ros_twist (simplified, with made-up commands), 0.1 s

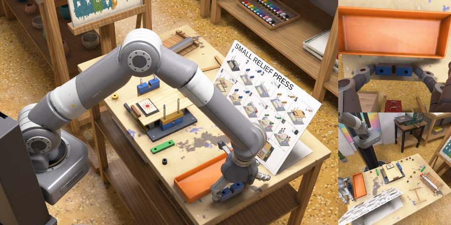R 396 -469 38, 5 13 -99, 92 -39 0, 100, tips 0 -63 176, 30 124 157, 0 60 178, -30 123 159. Base. Camera -462 -835 1305, 57 41 -71, 58 -81 0

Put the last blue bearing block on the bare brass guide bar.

twist: {linear: {x: 0.000, y: 0.000, z: 0.000}, angular: {x: 0.00, y: 0.00, z: 0.00}}
gripper: {position: 0.077}
thumb: {thumb_x: 0.000, thumb_y: 0.000, thumb_z: 0.000}
index: {index_x: 0.000, index_y: 0.000, index_z: 0.000}
middle: {middle_x: 0.000, middle_y: 0.000, middle_z: 0.000}
ring: {ring_x: 0.000, ring_y: 0.000, ring_z: 0.000}
cmd_vel: {linear: {x: 0.000, y: 0.000}, angular: {z: 0.00}}
